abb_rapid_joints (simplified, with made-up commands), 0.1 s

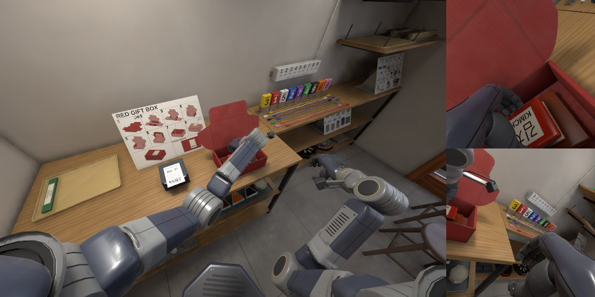R joints -10 17 45 122 21 -87 -31, 471 -320 1001, 34 0 -94, 94 0 34, 36, tips 15 22 124, 21 72 125, 4 72 125, -12 72 122, -27 75 109. L joints -34 57 0 38 -34 -78 65, 637 -48 889, 0 0 -100, -87 -49 0, 70, tips 13 4 124, 21 -81 125, 4 -82 125, -13 -81 121, -27 -79 110. Torso joints 611. Base. Head 4 46. Camera 114 4 1473, 69 5 -72, 7 -100 0
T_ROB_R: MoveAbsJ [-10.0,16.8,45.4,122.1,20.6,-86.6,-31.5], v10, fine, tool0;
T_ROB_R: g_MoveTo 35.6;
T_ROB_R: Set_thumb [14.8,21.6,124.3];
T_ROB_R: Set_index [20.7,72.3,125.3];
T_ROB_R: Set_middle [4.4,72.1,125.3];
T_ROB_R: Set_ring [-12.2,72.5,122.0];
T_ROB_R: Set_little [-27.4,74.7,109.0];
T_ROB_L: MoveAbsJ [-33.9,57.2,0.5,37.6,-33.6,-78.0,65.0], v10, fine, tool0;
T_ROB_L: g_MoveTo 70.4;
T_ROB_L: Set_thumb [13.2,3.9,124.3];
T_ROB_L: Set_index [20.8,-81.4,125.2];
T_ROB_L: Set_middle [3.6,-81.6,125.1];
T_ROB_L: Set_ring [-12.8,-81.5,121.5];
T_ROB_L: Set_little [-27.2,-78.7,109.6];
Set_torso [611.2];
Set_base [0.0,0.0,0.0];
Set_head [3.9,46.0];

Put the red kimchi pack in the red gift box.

T_ROB_R: MoveAbsJ [-9.9,16.8,45.4,122.0,20.7,-86.6,-31.5], v10, fine, tool0;
T_ROB_R: g_MoveTo 35.8;
T_ROB_R: Set_thumb [14.9,21.4,124.3];
T_ROB_R: Set_little [-27.5,74.4,109.0];
T_ROB_L: MoveAbsJ [-33.8,56.2,0.3,35.4,-33.9,-75.1,67.1], v150, fine, tool0;
T_ROB_L: g_MoveTo 55.7;
T_ROB_L: Set_thumb [13.4,-12.0,126.0];
T_ROB_L: Set_index [20.3,-73.4,125.0];
T_ROB_L: Set_middle [3.9,-77.4,124.6];
T_ROB_L: Set_ring [-12.5,-79.6,121.6];
T_ROB_L: Set_little [-27.1,-78.6,109.6];
